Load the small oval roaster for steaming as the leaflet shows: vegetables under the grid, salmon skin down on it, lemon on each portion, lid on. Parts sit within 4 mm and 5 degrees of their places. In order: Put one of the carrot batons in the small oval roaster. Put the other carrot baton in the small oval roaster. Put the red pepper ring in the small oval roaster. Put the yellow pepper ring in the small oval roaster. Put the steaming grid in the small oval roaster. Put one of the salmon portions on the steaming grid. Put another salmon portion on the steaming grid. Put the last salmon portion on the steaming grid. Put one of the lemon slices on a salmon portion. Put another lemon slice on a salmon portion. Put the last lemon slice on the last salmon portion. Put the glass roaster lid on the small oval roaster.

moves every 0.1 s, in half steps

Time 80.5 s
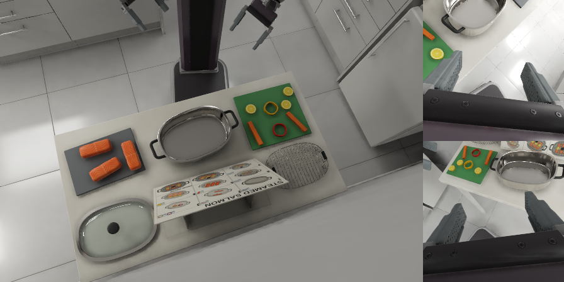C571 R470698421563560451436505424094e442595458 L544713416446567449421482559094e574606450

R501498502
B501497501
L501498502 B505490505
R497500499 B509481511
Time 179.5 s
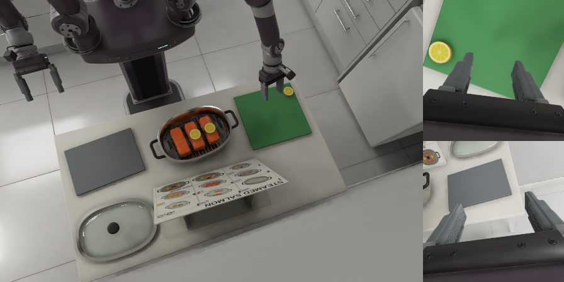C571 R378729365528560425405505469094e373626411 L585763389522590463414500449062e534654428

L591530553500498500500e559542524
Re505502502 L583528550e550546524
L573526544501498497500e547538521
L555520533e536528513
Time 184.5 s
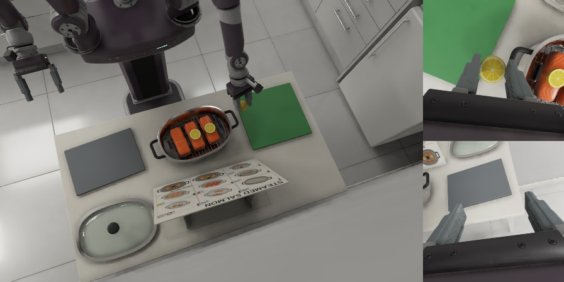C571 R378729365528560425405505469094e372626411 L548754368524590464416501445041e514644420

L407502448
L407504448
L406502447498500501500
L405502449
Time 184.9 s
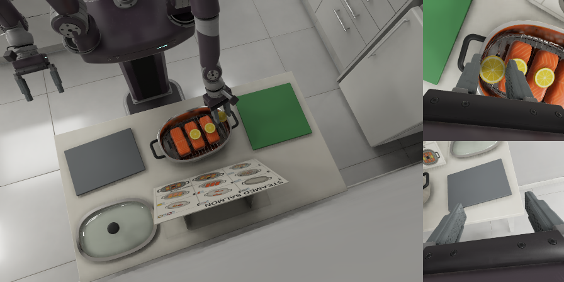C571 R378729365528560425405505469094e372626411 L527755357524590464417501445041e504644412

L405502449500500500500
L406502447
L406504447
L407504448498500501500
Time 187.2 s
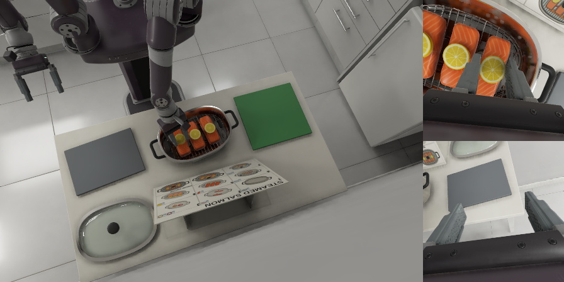C571 R378729364528560425405505469094e372626411 L489763337524590465417500444041e482650392

L501526502
L501516502
L501508502
L501502502500500500511
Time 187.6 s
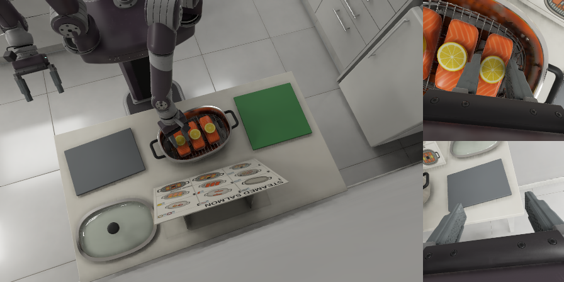C571 R378729364528560425405505469094e372626411 L489766337524590465417500444042e482654391

L501500502
hold
hold
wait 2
R511502486500500500475 L503480501
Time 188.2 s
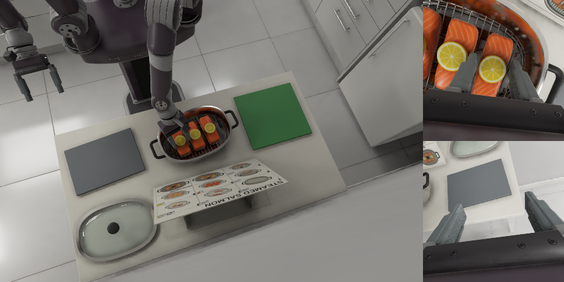C571 R378729364528560425405505469094e372626411 L489766337524590465417500444052e482654391

R521506467503498501500 L506462504500498500500
R534512443505496502500 L528448511500490500500
R545516424506494504500 L553442516500482500500
R551516414504492504500 L580456525500476500500
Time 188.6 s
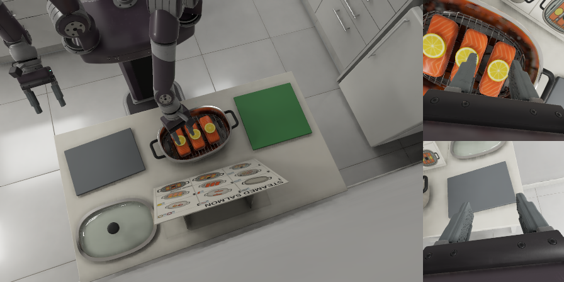C571 R384733352529563429406505466069e376627400 L495755339526590466421500438052e485645395

R553518413504492504500 L598476531502472499540
R553518410504492504500 L606486536502470499540
R553518410506494504500 L606490536500470500540
R552518411506494504500 L606492536499472498512
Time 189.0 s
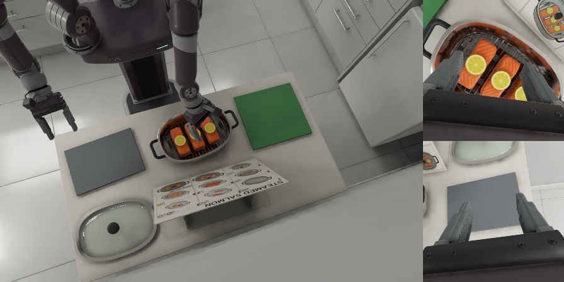C571 R395738332532568434408504460069e385631384 L517752345532591472436499423092e496641398

R552516411504492504500 L606492536501472497500
R552518411504492504500 L607492538502470499500
R552518411505492506500 L606492536502472499500
R552518411505492506500 L597492532501474497500
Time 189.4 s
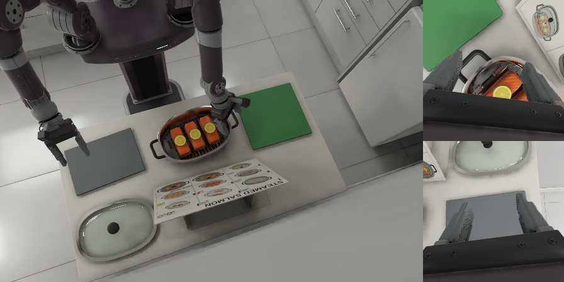C571 R406743311533573440411503455069e393636371 L541750352537591480454500411094e508640400

R552518411504494504500 L582494530501476497500
R551518410504492504500 L561494523499484498500
R549516410506492504500 L538496514499490498500
R549516410506492504500 L520496508
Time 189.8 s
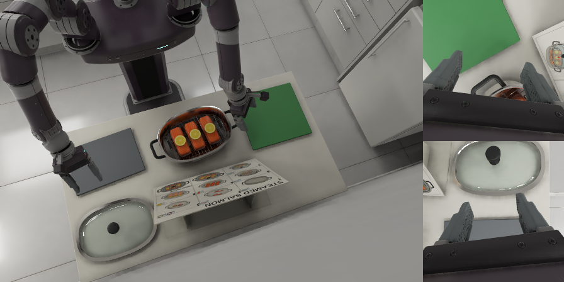C571 R418748291534577446414502450069e400643358 L555749356540590485465499406094e515640401

R549518410505492506500
R549518410504494507500
R549518410503494505500
R544516418504494504500
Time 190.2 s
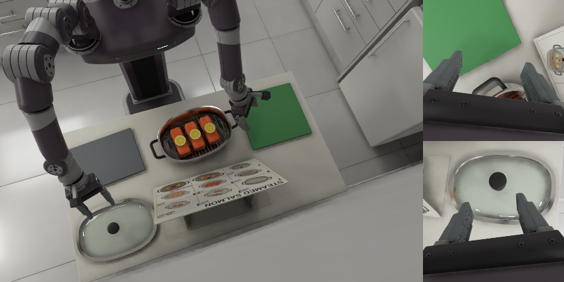C571 R429753271533581452417501445069e407654346 L555749357541590485466500406094e515640401

R537512427504494504500 L499498503
R527506446502496504500
R516504465
R508500485498500501500
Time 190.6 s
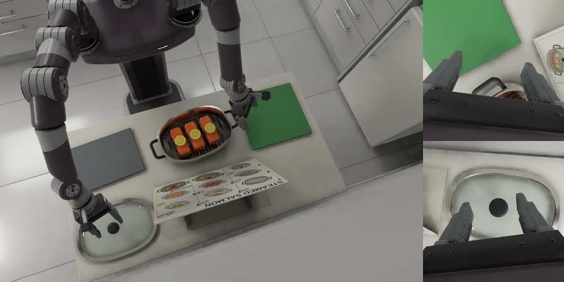C571 R435756258533583455418501442069e410666340 L555749357541590485466500406094e515640401

hold
hold
hold
hold
hold
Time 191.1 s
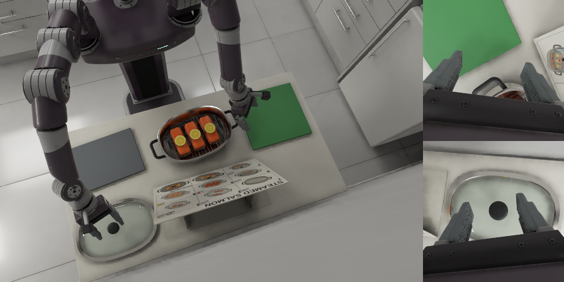C571 R435756258532583455419500442069e410667340 L555749357541590485466500406094e515640401

hold
L499498503
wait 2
R496508504
R492522506
R494538505
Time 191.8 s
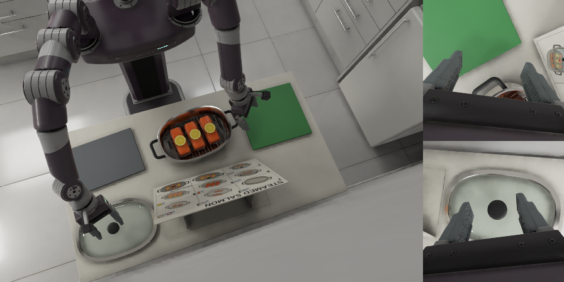C571 R434758258532583455418500442069e410668340 L555749357541590485466500406094e515640401

R497550504
R499548503
R499540503
R499528503497500499500 L499498503
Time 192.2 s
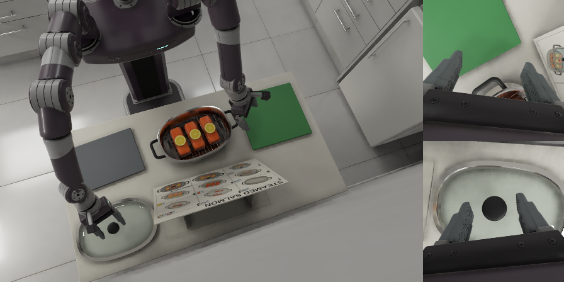C571 R434769258532583455419501442069e410676338 L555749357541590485466500406094e515640401

R499514503
R499506503
R499502503
hold
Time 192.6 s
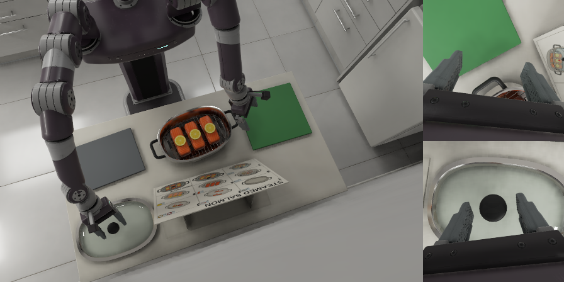C571 R434771258533583454419500442069e410678338 L555749357541590485466500406094e515640401

hold
R500498504500500500460
R500498504500500500460
R499498503500500500460
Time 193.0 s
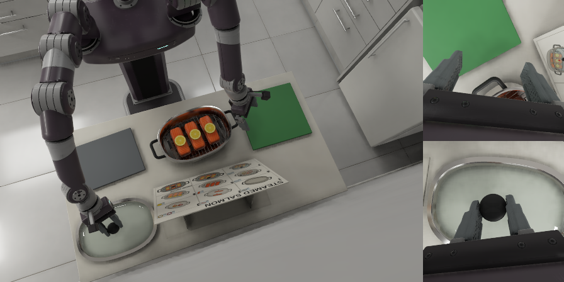C571 R434772258533583454419500442039e410678338 L555749357541590485466500406094e515640401

R499498503500500500490
R499498503500500500490
R499498503500500500490
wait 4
R499478503
R499456503
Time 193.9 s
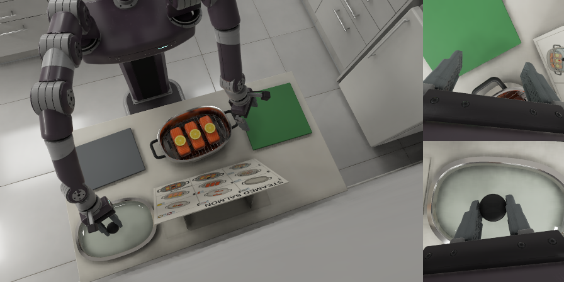C571 R434769258533583455419500442039e410677338 L555749356541590485466500406094e515640401

R500424504
R496402515498498501500
R490394530
R486404547499498498500
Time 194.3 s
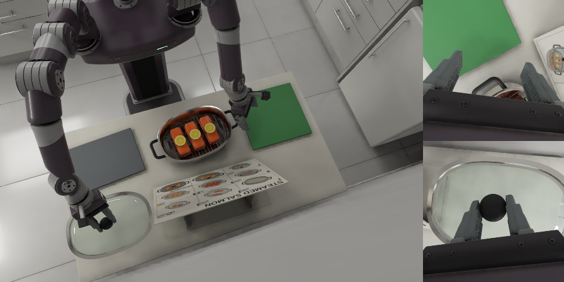C571 R432750263533583455419500441039e409661342 L555749357541590485466500406094e515640401

R480430571499496498500
R481460588
R508476597
R539484595502496499500
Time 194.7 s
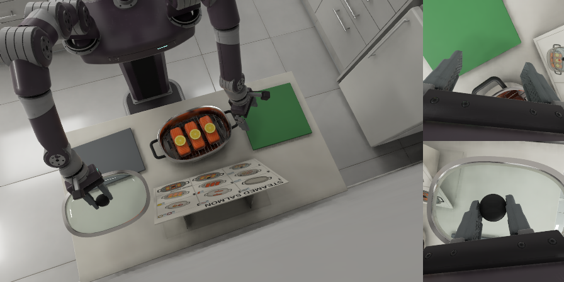C571 R432742281534583455420500440039e408644353 L555749357541590485466500406094e515640401

R561486590
R570486586499496498500
R574484581499496498500e539472543
R578484579e542476539
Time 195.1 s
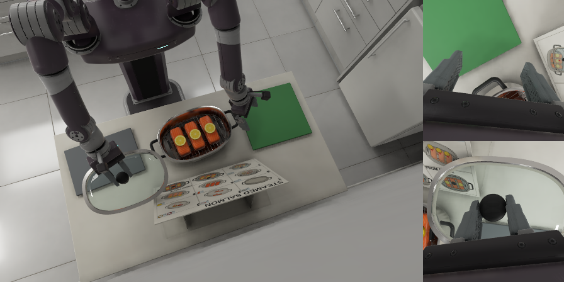C571 R447740299535583456421500438039e416636363 L555749357541590485466500406094e515640401

R579484577500496500500
R582484573499496498500
R583482572501496497500
R584482574501496497500
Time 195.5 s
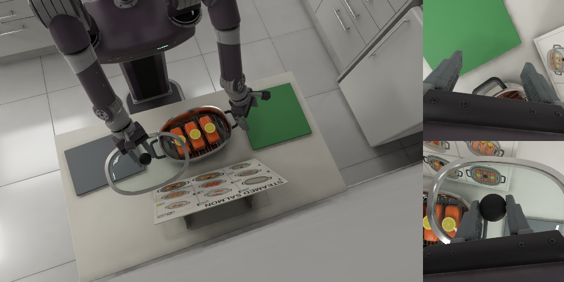C571 R465737314535583457422500437039e424633374 L555749357541590485466500406094e515640401

R585484571499496498500
R584484570499494498500
R584482570
R585482567
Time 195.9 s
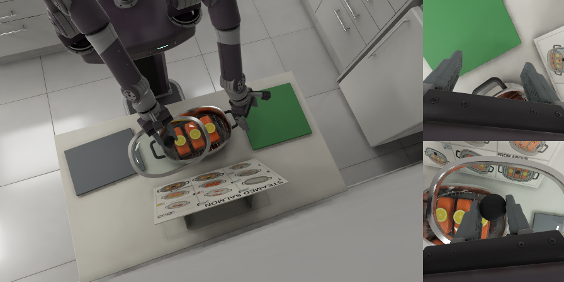C571 R484735328536583457424500435039e429635387 L555749357541590485466500406094e515640401

R579484563501496497500e519516538
R568484555e525504523
R549486540e519504515
R531490527e510506511 Le503496492
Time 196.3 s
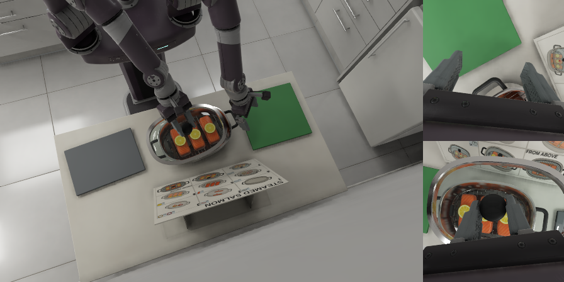C571 R497733338537583458425500434039e433638394 L556749357541590485466500406094e515640401

R516492514498498496500e504504504
hold
hold
hold
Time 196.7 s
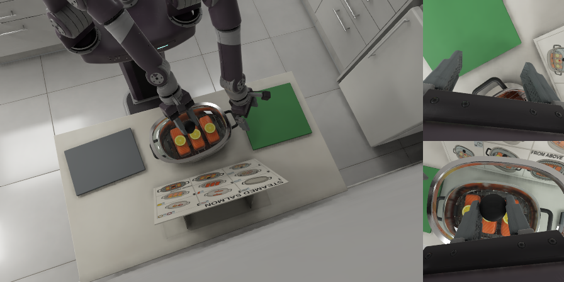C571 R499732339538582458425501434039e434639394 L555749357541590485466500406094e515640400

R497494504
hold
R502498508
R506504517
R513520525
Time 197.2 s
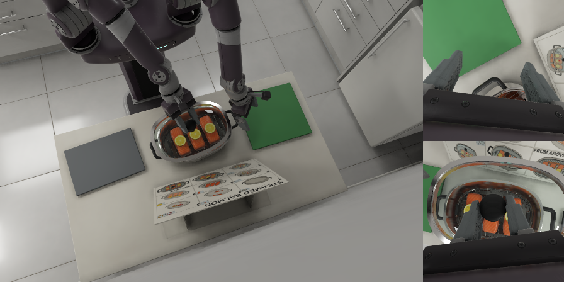C571 R500734341538582458425501434039e434640395 L555749357541590485466500406094e515640400

R517544534500498500500
R516558532
R509560522502498499500
R502556513
